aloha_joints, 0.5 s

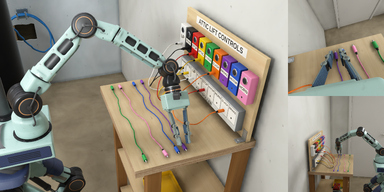R joints -15 44 -36 87 -18 48 90, 579 -255 46, 0 -62 -79, -100 -1 0, 25. Torso joints 269. Base. Camera 159 -1032 823, 27 79 -55, 95 -32 0
[-0.266, 0.761, -0.626, 1.527, -0.317, 0.844, 1.573, 0.18, 0.269, 0.000, 0.000, 0.000]

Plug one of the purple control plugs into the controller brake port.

[-0.264, 0.769, -0.622, 1.506, -0.313, 0.851, 1.570, 0.18, 0.269, 0.000, 0.000, 0.000]
